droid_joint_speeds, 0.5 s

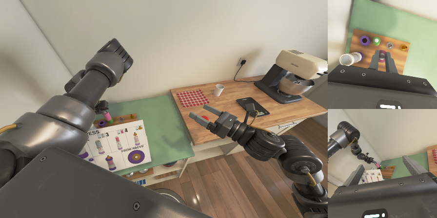R joints 35 31 -33 139 -43 -26 -87, 444 -14 1288, 42 90 -7, 84 -42 -34, 110. L joints 98 6 119 112 55 -29 9, 449 570 1061, 37 24 -90, 56 -83 0, 18. Torso joints 920. Camera 125 25 1615, 63 23 -74, 34 -94 0

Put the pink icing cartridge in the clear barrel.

[-0.01, 0.00, 0.01, -0.01, 0.01, 0.01, -0.02, 0.00, 0.10, 0.19, -0.18, 0.20, -0.11, 0.04, 0.38, 0.90, 0.003]
